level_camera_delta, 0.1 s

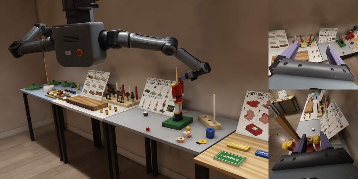R 321 410 1926, -68 43 59, 66 0 76, 45. L -562 104 2333, 81 48 33, 37 0 -93, 94. Base. Camera 1532, -2 23 97, 100 7 0

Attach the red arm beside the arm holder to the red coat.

R500502500500500500490 L500500500 B500500500
